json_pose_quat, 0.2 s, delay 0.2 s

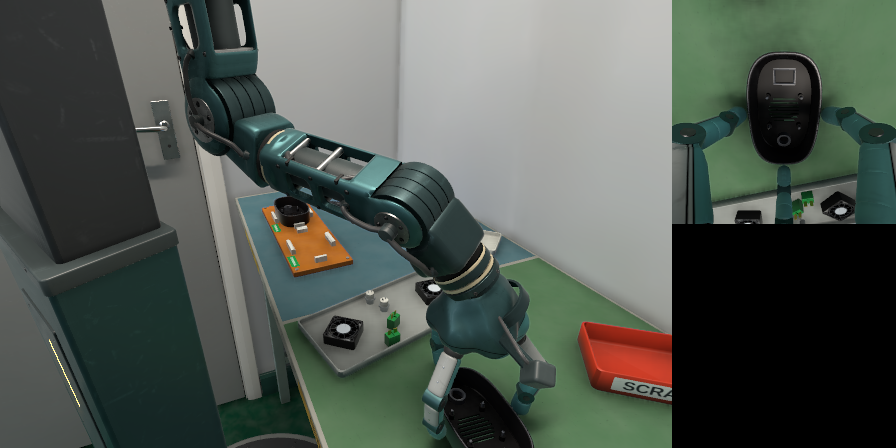R 126 -332 829, 0 0 -100, -44 90 0, 98, tips 0 -57 152, 50 29 152, -50 29 152. Base. Camera -208 -451 1210, 66 61 -43, 66 -75 -4
{"arm": {"position": [0.126, -0.332, 0.829], "rotation": [0.002, -0.227, 0.974, -0.001], "gripper": 0.098, "thumb": [0.000, -0.057, 0.152], "index": [0.050, 0.029, 0.152], "middle": [-0.050, 0.029, 0.152]}, "base": [0.000, 0.000, 0.000]}

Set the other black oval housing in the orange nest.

{"arm": {"position": [0.126, -0.331, 0.829], "rotation": [0.002, -0.227, 0.974, -0.002], "gripper": 0.085, "thumb": [0.000, -0.048, 0.152], "index": [0.043, 0.025, 0.152], "middle": [-0.042, 0.025, 0.152]}, "base": [0.000, 0.000, -0.001]}
